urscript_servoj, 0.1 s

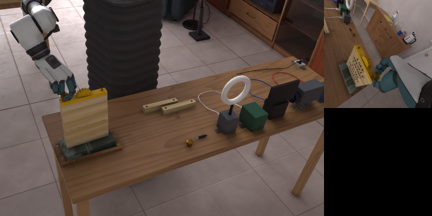R joints 18 64 75 82 -71 -37, 449 -588 270, -1 -1 -100, 93 37 -1, 19, tips 15 30 124, 24 64 125, 7 65 125, -10 40 63, -21 39 56. Torso joints 444. Base. Camera 1297 -976 968, -55 54 -63, 65 75 8
servoj([0.3133, 1.1192, 1.3030, 1.4267, -1.2371, -0.6510])
rq_move(203)
set_thumb([0.015, 0.030, 0.124])
set_index([0.024, 0.064, 0.125])
set_middle([0.007, 0.065, 0.125])
set_ring([-0.010, 0.040, 0.063])
set_little([-0.021, 0.039, 0.056])
set_torso([0.444])
set_base([0.000, 0.000, 0.0000])

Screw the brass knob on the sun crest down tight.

servoj([0.0699, 1.2307, 1.5028, 1.3023, -0.9768, -0.1419])
rq_move(244)
set_thumb([0.016, 0.042, 0.121])
set_index([0.023, 0.056, 0.123])
set_middle([0.006, 0.057, 0.122])
set_ring([-0.010, 0.040, 0.060])
set_little([-0.021, 0.039, 0.054])
set_base([0.000, 0.000, 0.0002])
